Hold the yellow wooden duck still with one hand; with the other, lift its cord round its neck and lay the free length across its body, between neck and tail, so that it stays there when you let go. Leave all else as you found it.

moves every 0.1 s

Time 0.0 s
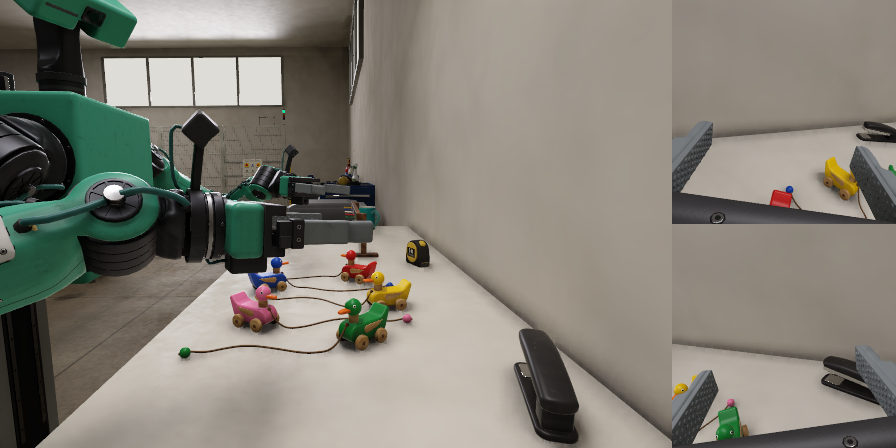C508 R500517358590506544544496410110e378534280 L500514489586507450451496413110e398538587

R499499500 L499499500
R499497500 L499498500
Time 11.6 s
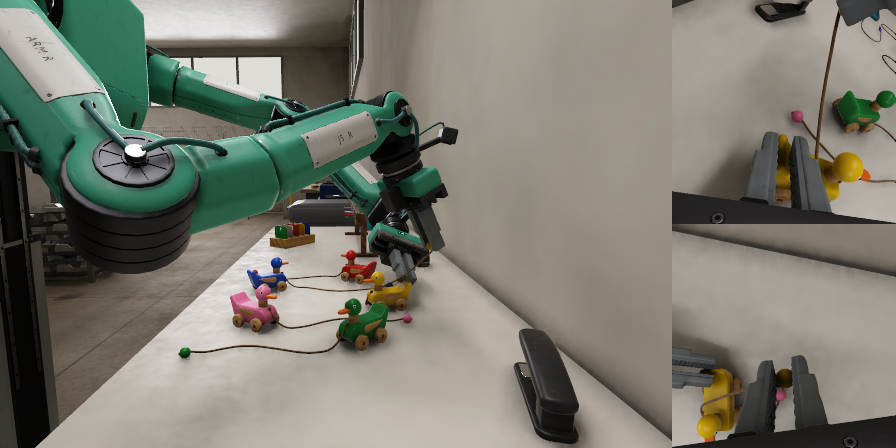C508 R540534407543589514537497407013e452509335 L533553430507546411410464474011e467471520

R515526469501505500500e492503492
R514527472500505500500e493502494
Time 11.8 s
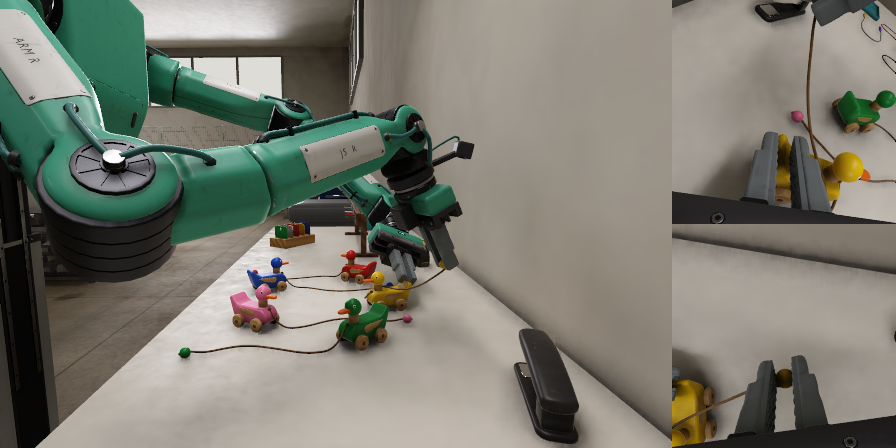C508 R543540400543589514534498406013e450510332 L533553430507546411410464474011e467471520

R513527476500504500500e495503498
R512528479501504500500
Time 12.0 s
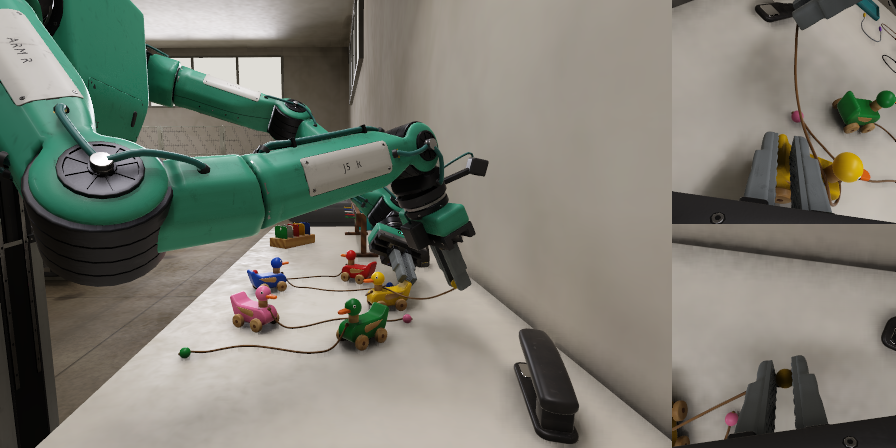C508 R546547394543589512531498405013e449510331 L533553430507546411410464474011e467471520

R510528484501503500500
R509527488501502500500
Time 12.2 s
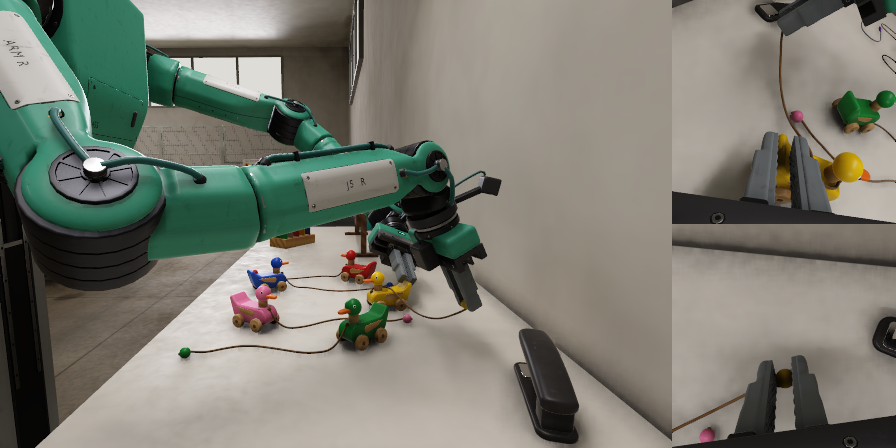C508 R549553390543590512529499404013e448511331 L533553430507546411410464474011e467471520

R507524493
R504520496
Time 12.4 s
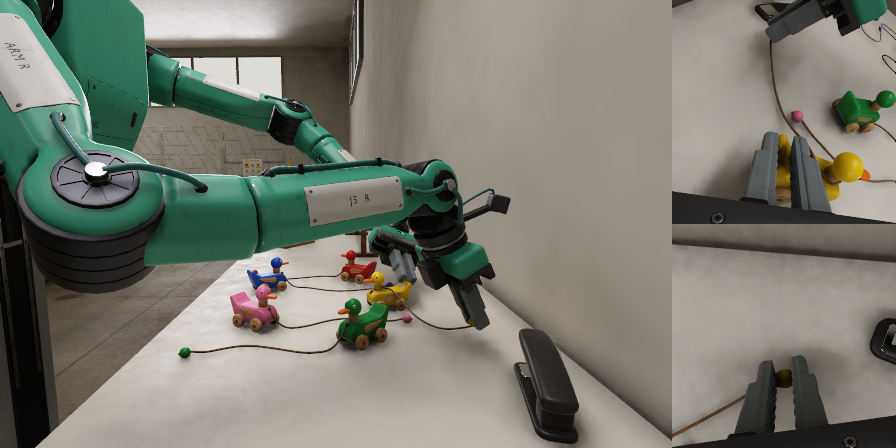C508 R551559389543590512528500404013e448512332 L533553430507546411410464474011e467471520

R502516498
R501512499500501499500
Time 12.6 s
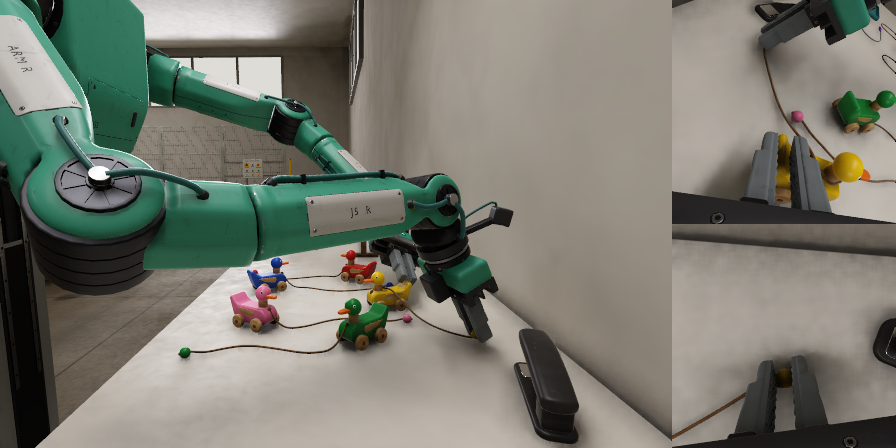C508 R552563388543589513528500404013e447513333 L533553430507546411410464474011e467471520

R501506500
R499502500500500500500
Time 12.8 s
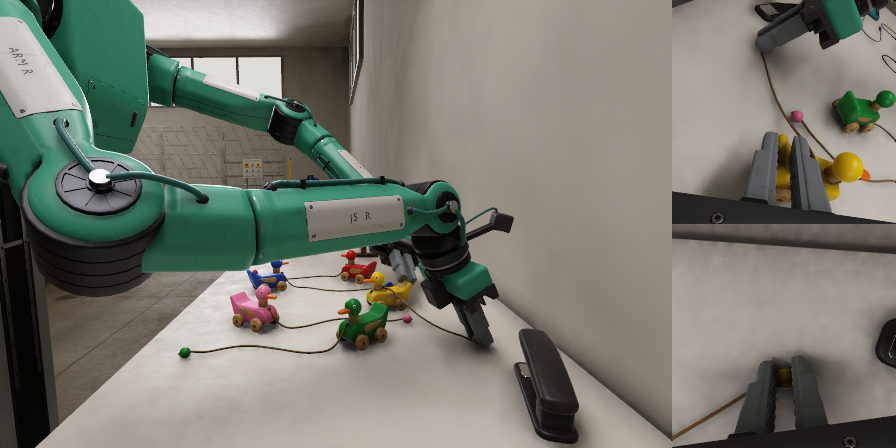C508 R552564388544589513527500404013e447513333 L533553430507546411410464474011e467471520

hold
hold
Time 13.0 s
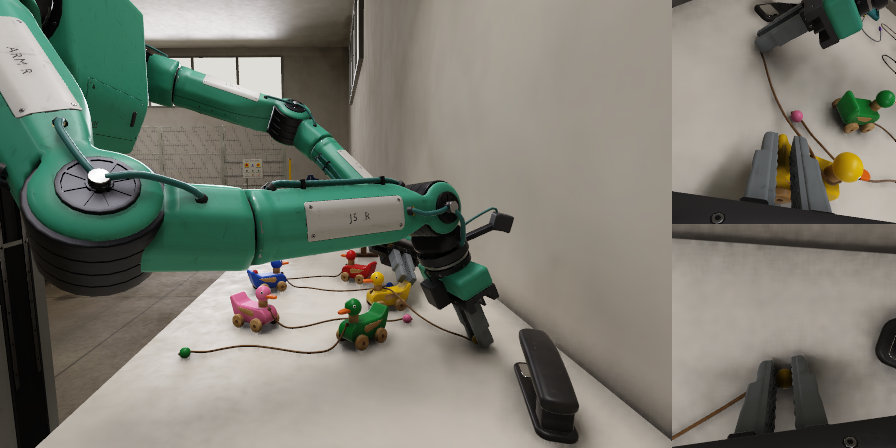C508 R552564388544589513528500404013e447513333 L533553430507546411410464474011e467471520

hold
hold
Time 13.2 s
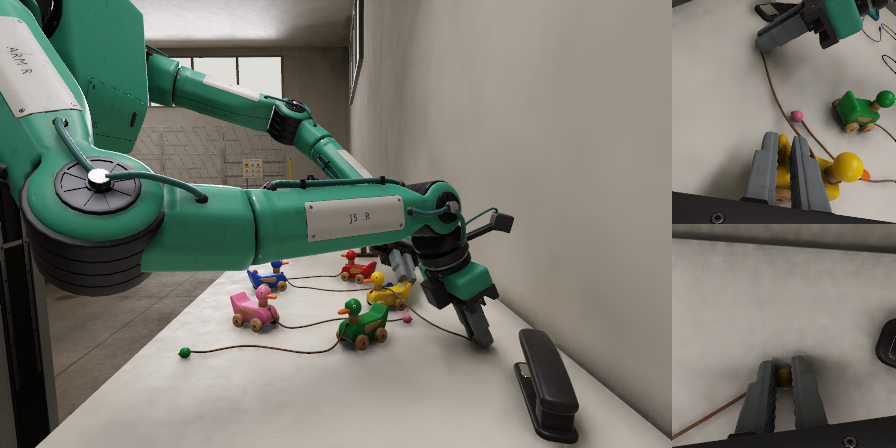C508 R552564388544589513528500404013e447513333 L533553430507546411410464474011e467471520

R499499500500500500500
hold
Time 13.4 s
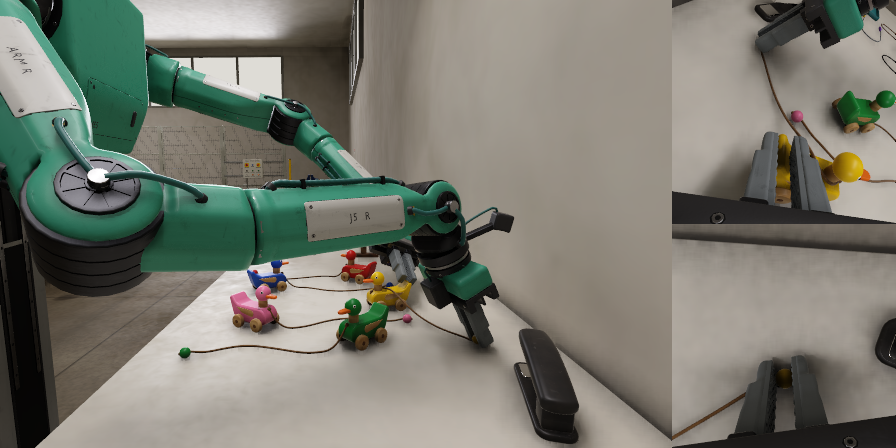C508 R552564388544589513528501404013e447513333 L533553430507546411410464474011e467471520

hold
hold
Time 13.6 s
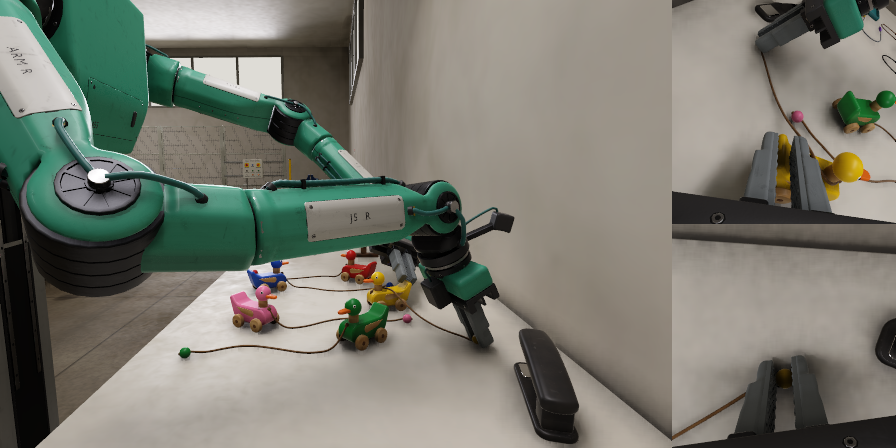C508 R552564388543589513528501404013e447513333 L533553430507546411410464474011e467471520

R499499500
hold
hold
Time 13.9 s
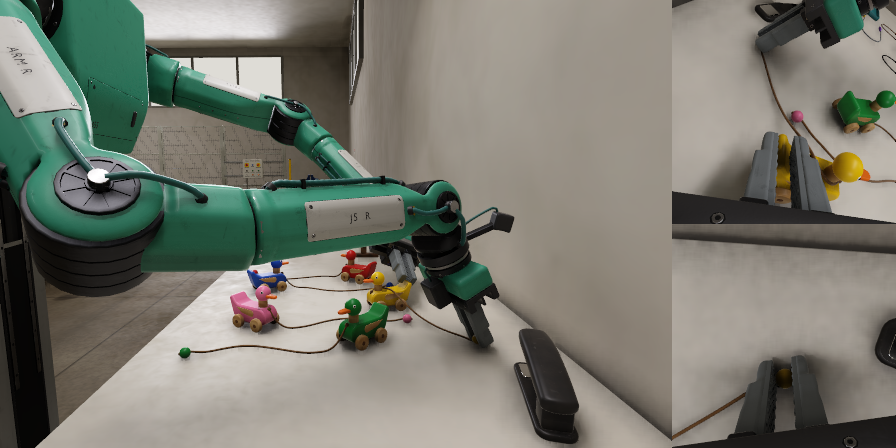C508 R552564388543589513528501404013e447513333 L533553430507546411410464474011e467471520

hold
hold
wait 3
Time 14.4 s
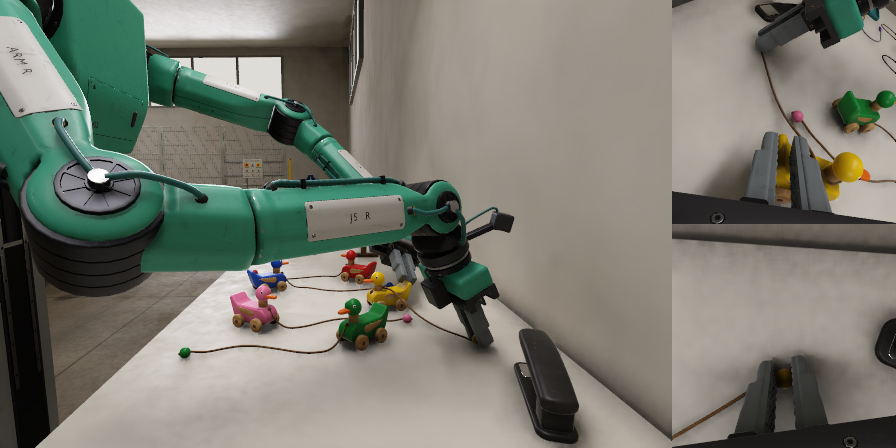C508 R552564388543589513528501404013e447513333 L533553430507546411410464474011e467471520

R499499500500500500517
hold
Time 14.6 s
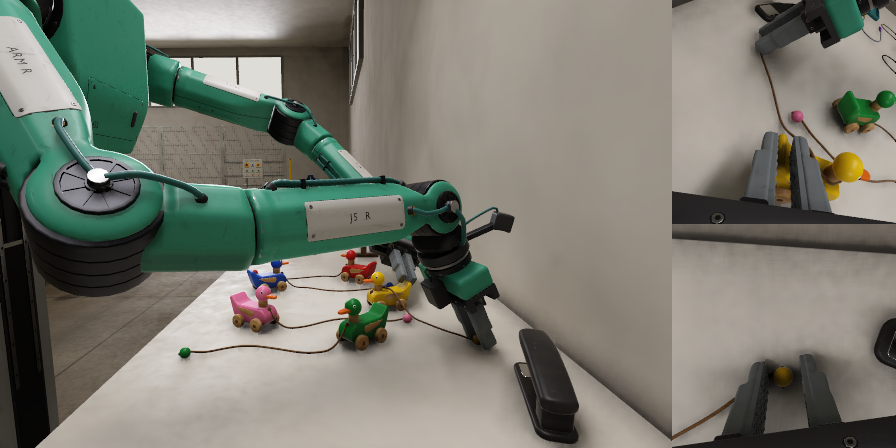C508 R552563388543589513528501404030e447513333 L533553430507546411410464474011e467471520

R499499501
hold
